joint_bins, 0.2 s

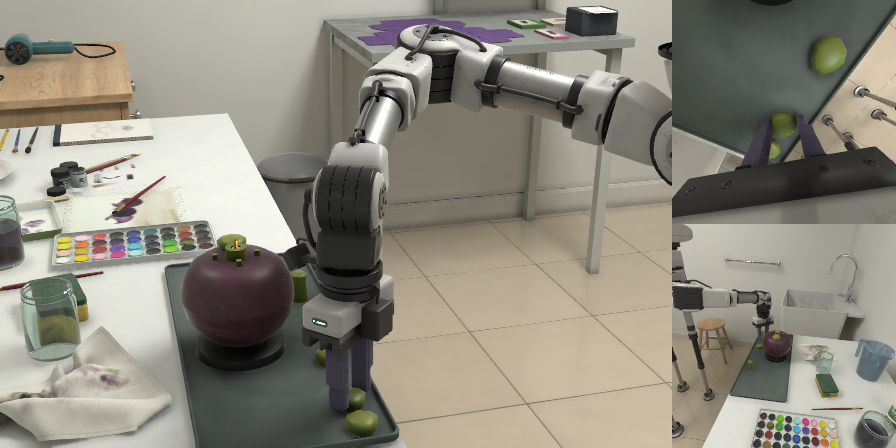R joints 37 100 -98 114 96 -79 111, 663 148 22, 0 0 -100, -57 -82 0, 35. Torso joints 525. Camera 694 1032 568, -2 -93 -37, -100 2 -1

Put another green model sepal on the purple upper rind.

128 128 128 128 128 128 128 65 128
